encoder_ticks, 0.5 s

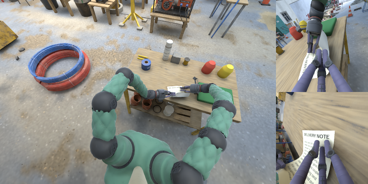R joints 21 74 2 48 35 63 89, 698 -186 879, 13 76 -64, 80 -46 -38, 15. L joints 1 51 39 79 111 59 8, 575 -115 944, 42 -90 -15, -90 -44 9, 3. Torso joints 311. Camera 40 21 1766, 48 17 -86, 33 -94 0
2285,2893,2075,2595,2444,2770,3059,15,2062,2632,2487,2942,3312,2721,2136,3,311

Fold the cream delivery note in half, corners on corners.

2285,2896,2076,2594,2441,2769,3061,16,2066,2652,2415,2950,3270,2662,2461,0,311
